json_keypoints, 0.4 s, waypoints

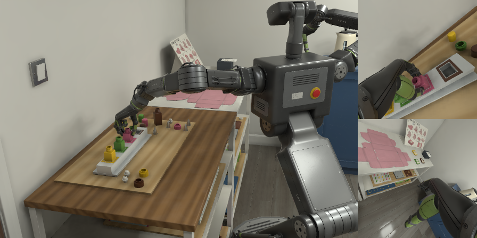R 382 -306 314, 0 0 -100, 100 0 0, 96, tips 15 -12 123, 21 106 124, 4 106 125, -13 107 122, -28 104 102. L 221 654 86, 0 1 -100, -59 -81 -1, 28, tips 15 -24 124, 24 -68 125, 6 -68 125, -10 -42 56, -22 -42 51. Base. Camera -1220 925 707, 88 -31 -36, -34 -94 -3
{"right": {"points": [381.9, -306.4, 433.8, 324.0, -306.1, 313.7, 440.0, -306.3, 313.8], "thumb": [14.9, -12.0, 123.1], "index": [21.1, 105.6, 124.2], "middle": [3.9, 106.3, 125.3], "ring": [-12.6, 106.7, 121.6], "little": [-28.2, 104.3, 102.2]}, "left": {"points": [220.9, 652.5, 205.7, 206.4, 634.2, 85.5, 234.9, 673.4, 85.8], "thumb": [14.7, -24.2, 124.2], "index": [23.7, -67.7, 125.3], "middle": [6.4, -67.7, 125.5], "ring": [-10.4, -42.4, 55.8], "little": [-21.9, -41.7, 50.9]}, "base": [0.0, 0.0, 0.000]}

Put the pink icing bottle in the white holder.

{"right": {"points": [381.9, -306.2, 433.8, 324.0, -305.9, 313.8, 440.0, -306.1, 313.8]}, "left": {"points": [220.9, 652.6, 209.7, 204.3, 631.2, 89.5, 237.0, 676.4, 89.9], "thumb": [14.9, -19.5, 124.2], "index": [24.1, -72.5, 125.6], "middle": [6.5, -72.3, 125.4], "ring": [-9.7, -42.0, 56.0], "little": [-21.4, -41.7, 50.8]}, "base": [0.2, 0.1, 0.000]}
